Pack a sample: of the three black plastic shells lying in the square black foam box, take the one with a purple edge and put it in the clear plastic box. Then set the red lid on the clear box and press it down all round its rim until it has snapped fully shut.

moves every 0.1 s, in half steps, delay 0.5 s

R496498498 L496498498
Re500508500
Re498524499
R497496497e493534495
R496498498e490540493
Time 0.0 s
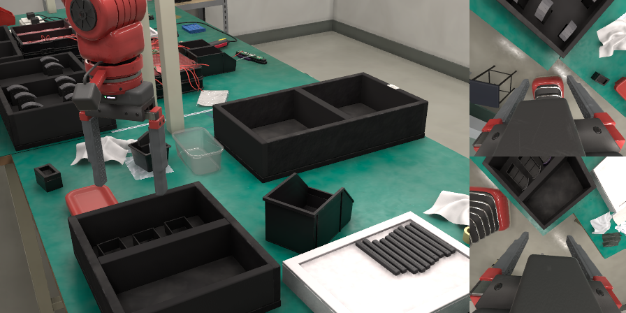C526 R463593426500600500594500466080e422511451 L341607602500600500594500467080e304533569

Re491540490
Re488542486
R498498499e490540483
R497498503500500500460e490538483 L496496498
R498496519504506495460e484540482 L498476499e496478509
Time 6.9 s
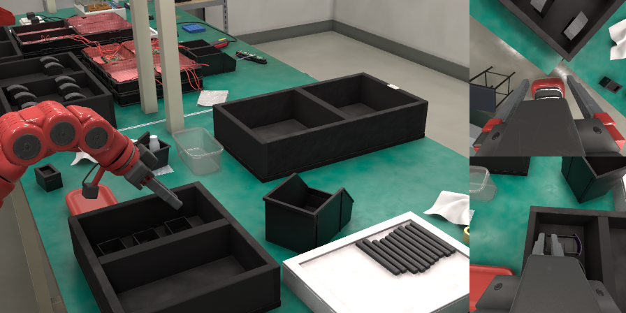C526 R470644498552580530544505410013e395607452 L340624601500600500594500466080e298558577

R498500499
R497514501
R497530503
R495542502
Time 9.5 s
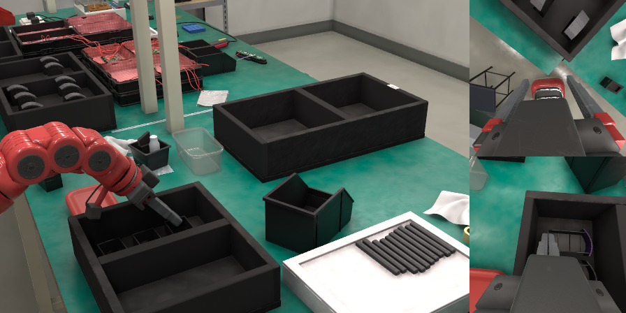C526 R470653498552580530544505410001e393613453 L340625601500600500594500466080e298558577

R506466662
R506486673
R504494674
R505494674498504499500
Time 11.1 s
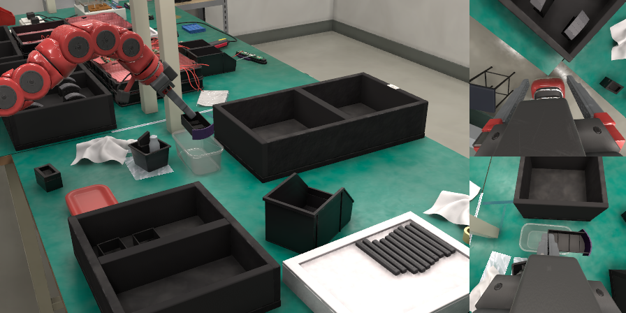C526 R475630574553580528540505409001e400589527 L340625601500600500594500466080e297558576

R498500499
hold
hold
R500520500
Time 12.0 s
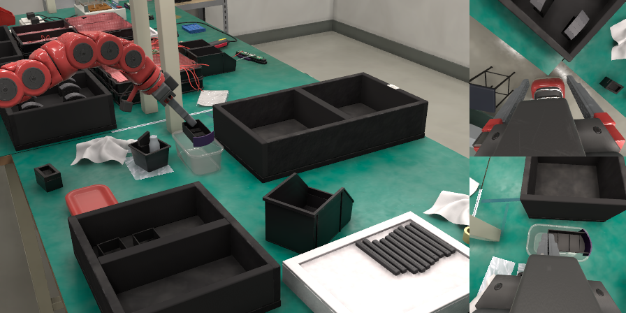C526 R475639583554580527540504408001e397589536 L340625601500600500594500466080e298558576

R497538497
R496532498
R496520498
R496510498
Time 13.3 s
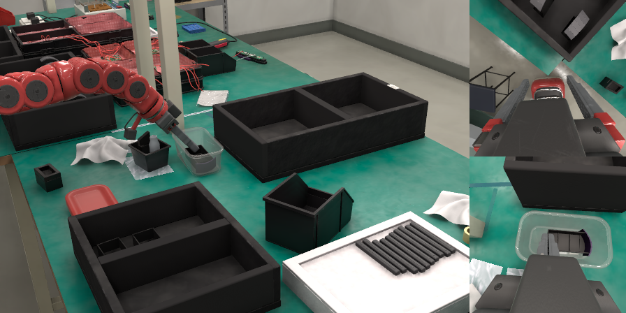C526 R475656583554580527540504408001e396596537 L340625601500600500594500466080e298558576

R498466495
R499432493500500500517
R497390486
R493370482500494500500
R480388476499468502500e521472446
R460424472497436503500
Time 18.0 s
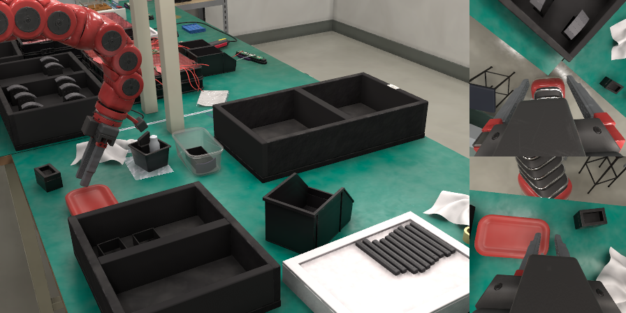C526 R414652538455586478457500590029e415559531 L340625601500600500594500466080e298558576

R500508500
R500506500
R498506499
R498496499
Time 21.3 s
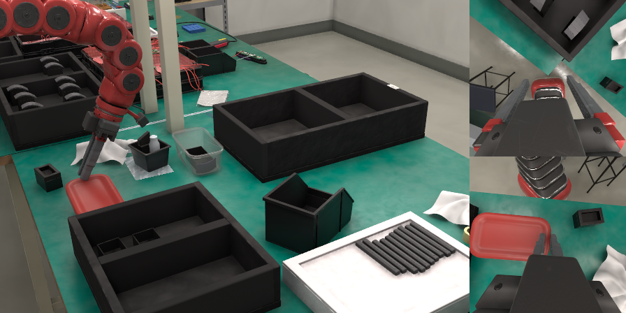C526 R415647538455587480459500591011e415555530 L340625601500600500594500466080e297558576

R566468520493596501500e535510434
R567474520492596503500e531508437
R570478519494596504500
R570484519496596505500
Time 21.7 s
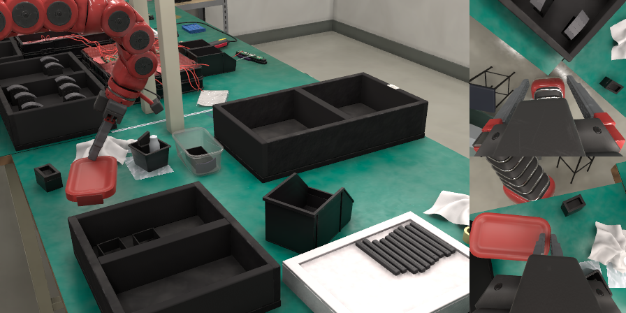C526 R423637541450587494493503600011e419553523 L340625601500600500594500466080e297558576

R572486520496596505500
R574490521496596505500
R574492521497594507500e494502478
R574494521498594506500e483522493
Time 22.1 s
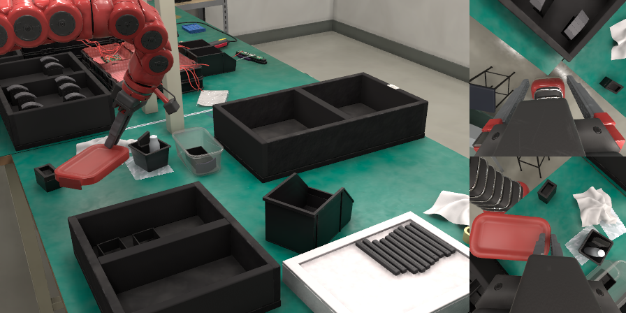C526 R433632544452586515542507590011e424554514 L340625601500600500594500466080e297558576

R575496517497594507500e472540503
R576498515498596506500e462550512
R577500514499596506500e464548513 Le504498500
R578500512499596506500e462542516 Le504496500
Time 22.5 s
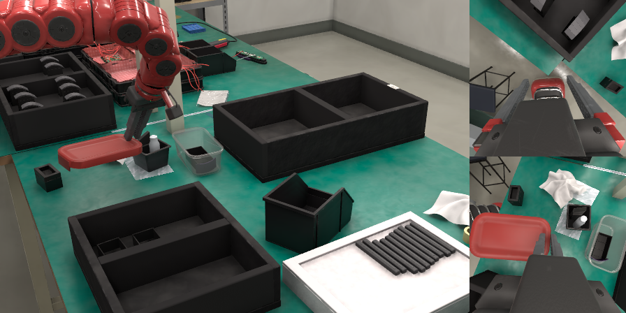C526 R444630547463586535581511558011e426554506 L340625601500600500594500467080e297558577

R578498512502596505500e465538520
R578498512502594505500e467524527 Le504500502
R576500511502594505500e469518532
R576502506503596503500
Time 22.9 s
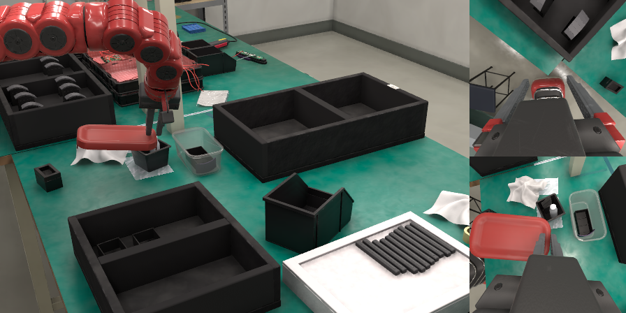C526 R456629550480585549598516512011e423558505 L340625601500600500594500466080e297558576

R573502508505596504500e468512543
R563504505506594502500e467508547
R551508502506586502500
R541522505504562502500
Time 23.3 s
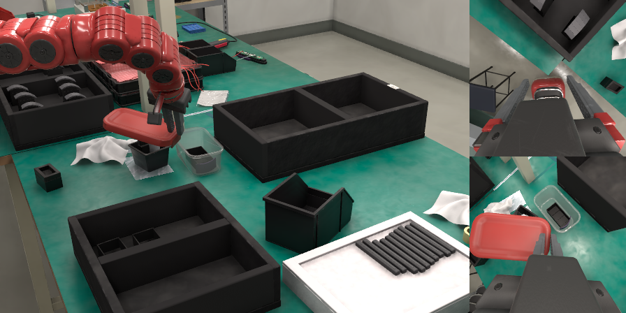C526 R469630552503585553591520463011e418564507 L340625601499600500594500466080e297557577

R536534502
R523534501
hold
R502508501
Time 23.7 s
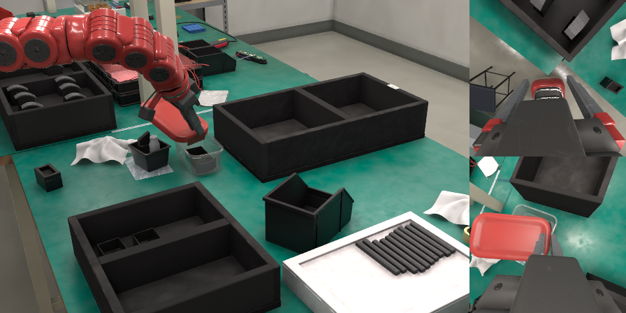C526 R481631553526584547560524424011e414565513 L340625601500600500594500466080e297558576

hold
hold
hold
hold
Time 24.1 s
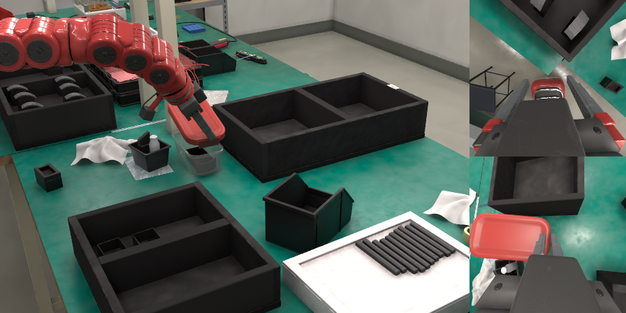C526 R486634554537584540538526411011e414567516 L340625601500600500594500466080e297558576

hold
R496506498
R494516499
R494526499
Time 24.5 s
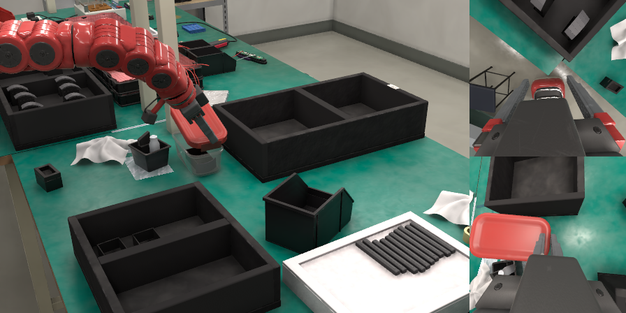C526 R488636555537584540537526411011e414567517 L340625601500600500594500467080e297558577

R496530500
R495528502
R494522504
R493514506
R492506508
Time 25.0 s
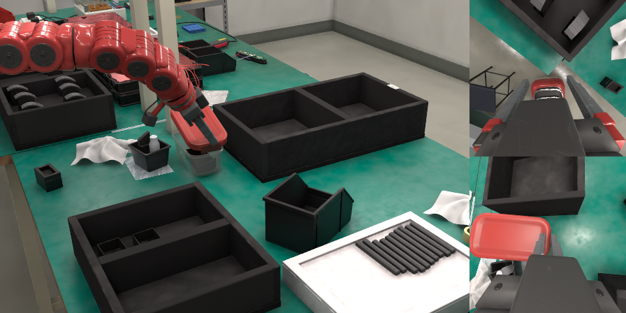C526 R487638555537584540538526411011e414568517 L340625601500600500594500466080e297558576

R493502510498500499500
R493498512496500498500
R493498510491500496500
R494496508485500494500
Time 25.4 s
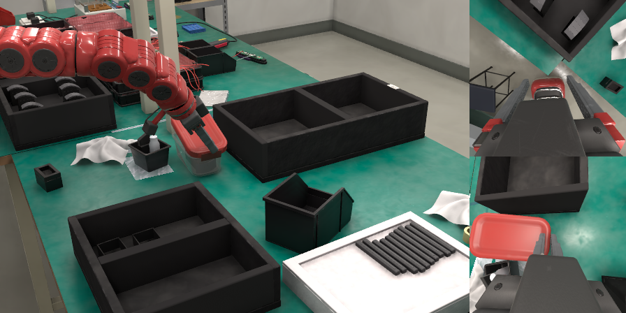C526 R487642555537584540537526411011e414571517 L340625601500600500594500466080e297558576

R493498506482500492500
R493498506481500489500
R494500504481500489500
R496498505482500492500
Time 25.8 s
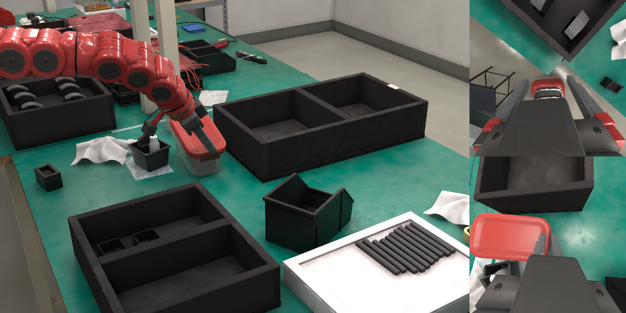C526 R487644556537584539538525411011e414571518 L340625601500600500594500466080e297558576

R496498505482500492500
R495498507483500493500
R496500505488500493500
R496500505490500493500
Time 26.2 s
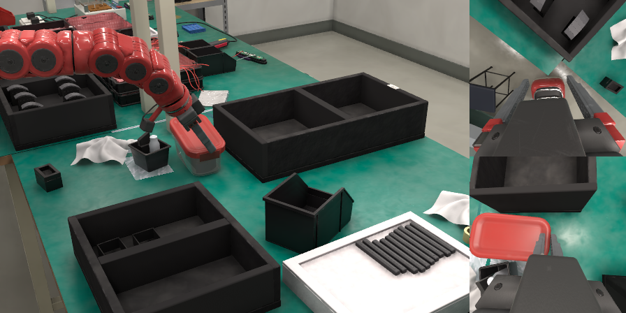C526 R486644558541586531538515409011e411573522 L340625601500600500594500466080e297558577

hold
hold
hold
hold
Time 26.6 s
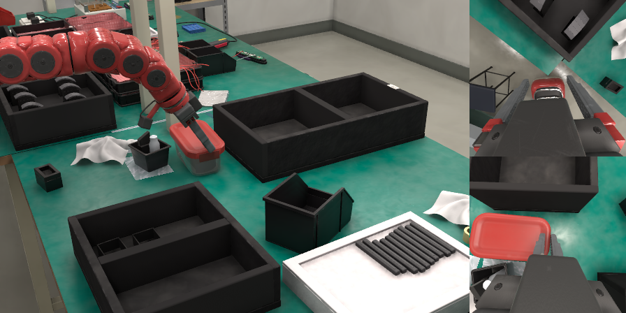C526 R486644559544587523539504408011e408576527 L340625601500600500594500466080e298558576

R496496498500500500510
R496496498500500500508
hold
hold
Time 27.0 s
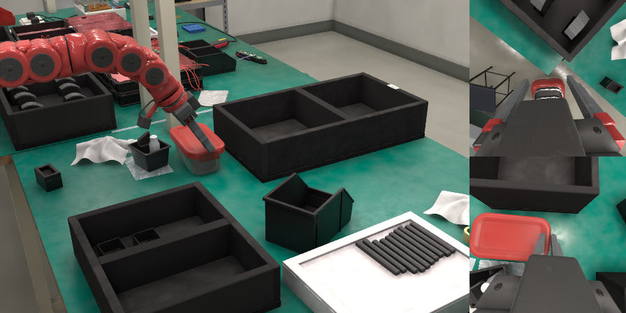C526 R485645559546586520539500408011e407578529 L340625601500600500594500466080e297558576

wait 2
R497470503
R497450512501500498500
R497448538505500489500
R495464567510500476540
R495486592515500465540
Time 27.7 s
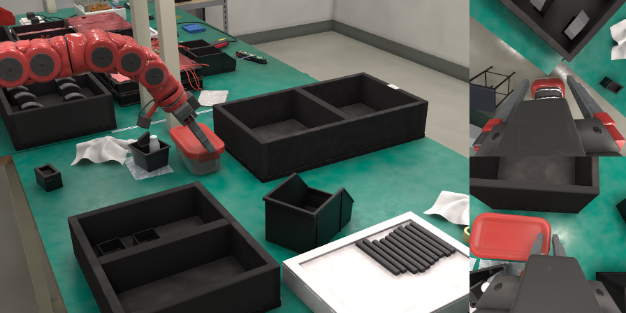C526 R485645559546586520539500408019e407578529 L340625601500600500594500466080e297558576

R494498600515502461540
R494512585512502466540
R493524562510500478527
R495530537506500487500
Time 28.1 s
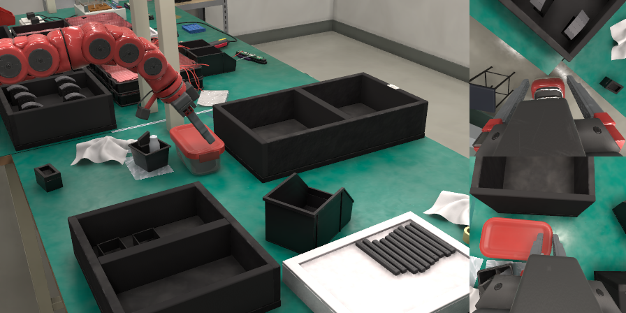C526 R485640561547586520539500408019e406576530 L340625601500600500594500466080e297558576

R497532516
R496532505
R497530501
R498526499
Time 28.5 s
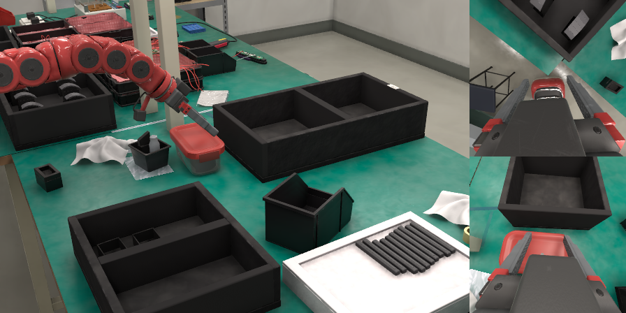C526 R485639576563574526538499408074e398583536 L340625601500600500594500466080e298558576

R497528497
R496528494
R496524494
R496512494
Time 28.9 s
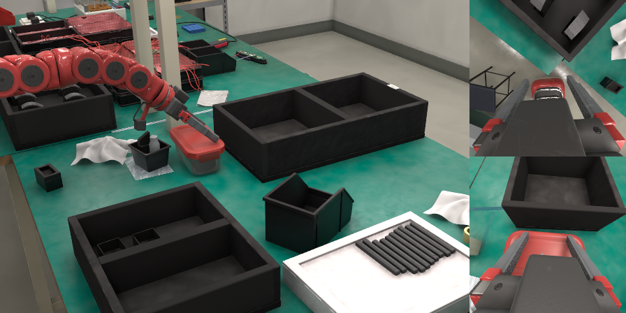C526 R485645580565571527538500408080e396588538 L340625601500600500594500467080e297558576

R498496495
R499484493
R497472492498500506500
R483472488495500511500
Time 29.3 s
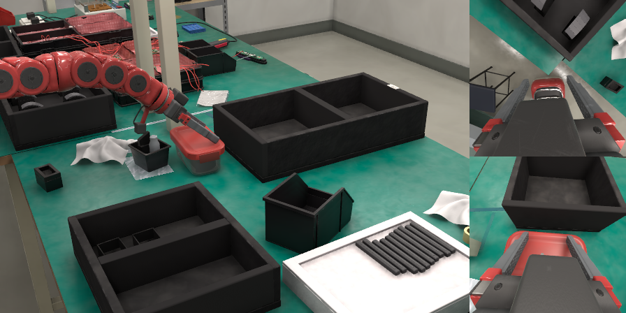C526 R485645580567569528538500408080e396589538 L340625601500600500594500467080e298558577

R465478485492500518500
R448490480488500528500
R438500473485500535500
R438500471484500537500
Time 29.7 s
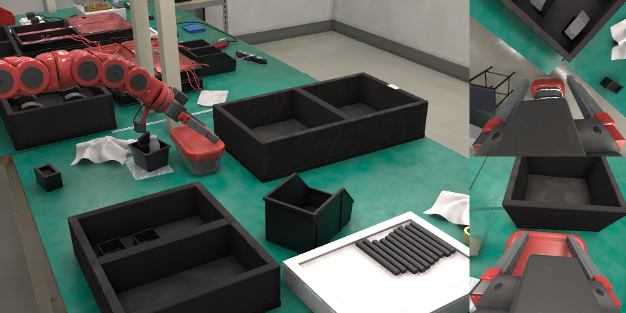C526 R485645580566570527538500408080e396589538 L340625601500600500594500466080e298558577

R441500475485500535500
R458508482489500526500
R472518488
R488526493
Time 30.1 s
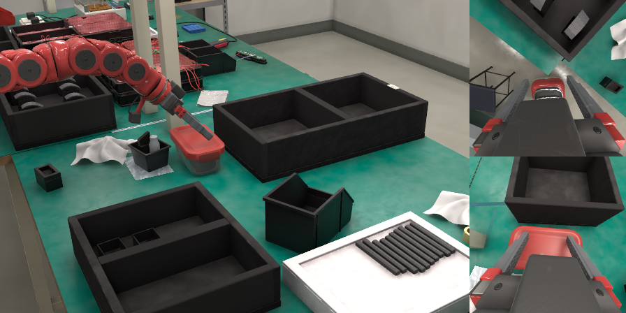C526 R480642578559577524538500408080e395585538 L340625601500600500594500466080e298558576

R495526496
R496522498
R496524498
hold
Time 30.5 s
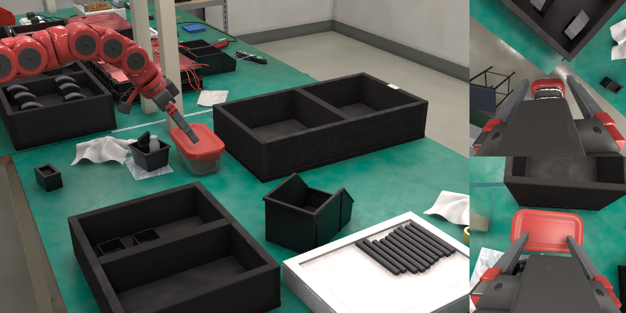C526 R472643575545587519539500408080e396579539 L340625601500600500594500466080e298558576

R498522499
R499510497
R499498497
R497484497
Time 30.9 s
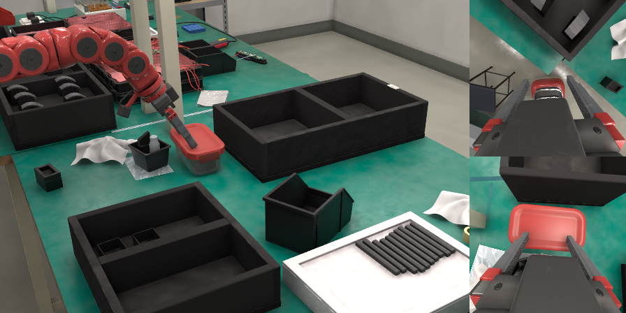C526 R472646575544588518539500408080e397579539 L340625601500600500594500466080e298558576

R497474497
R496472498
R496476498
hold
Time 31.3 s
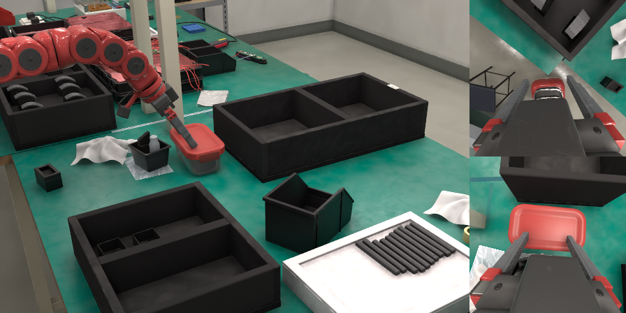C526 R472646575545588519539500408080e397579539 L340625601500600500594500466080e298558577

hold
hold
R493474495
R488450493
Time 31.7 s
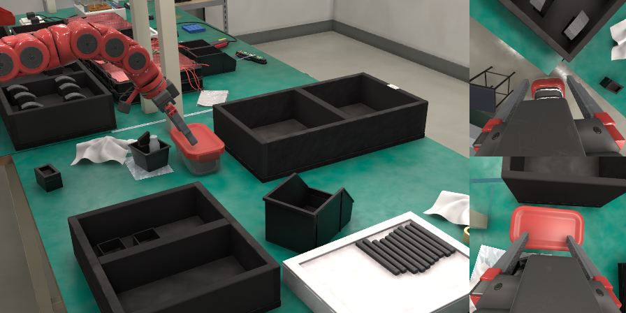C526 R472643574544588518539500408080e397578539 L340625601500600500594500466080e298558577

R485426489
R481414488500500500494e485460500
R485416489
R484430491
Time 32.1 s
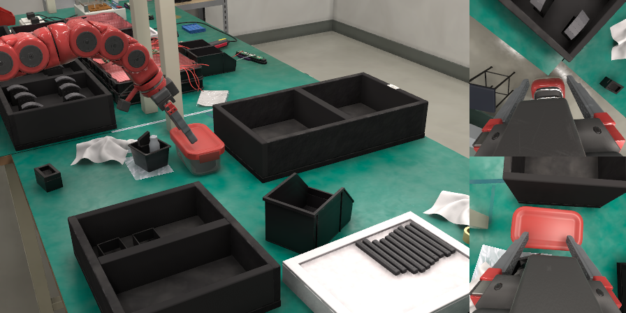C526 R472642574544588518539500408080e397577539 L340625601500600500594500466080e298558576

R490454493
hold
R496488498
hold
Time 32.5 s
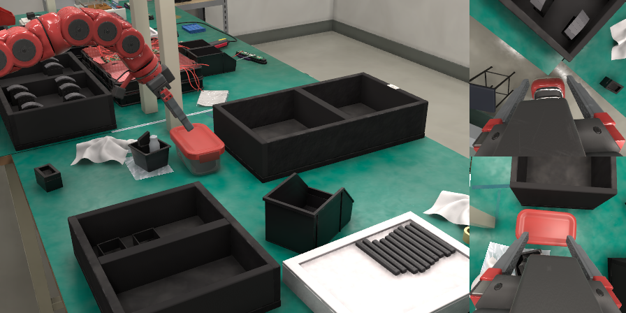C526 R470634573544588518539500408080e395574539 L340625601500600500594500466080e298558576

hold
hold
hold
hold
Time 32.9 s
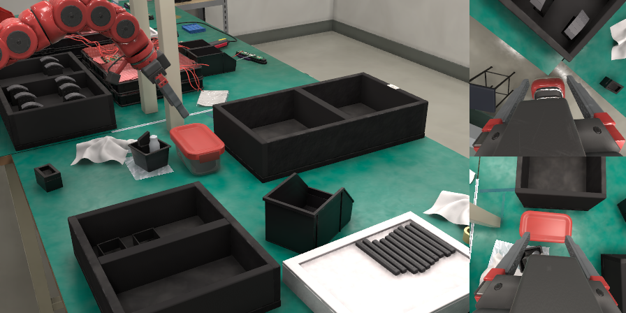C526 R469625572544588518539500408074e394570538 L340625601500600500594500466080e298558576

hold
hold
hold
hold
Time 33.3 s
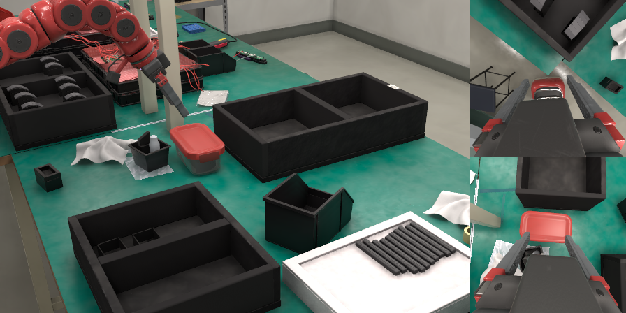C526 R469625572543588518539500408074e394569538 L340625601500600500594500467080e297558576

hold
hold
hold
hold
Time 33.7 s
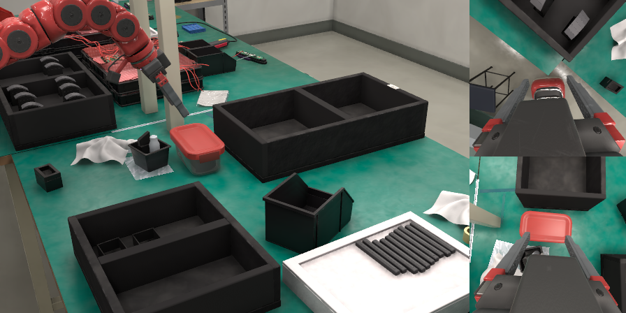C526 R469625572543588518539500408074e394569538 L340625601500600500594500466080e297558576

done
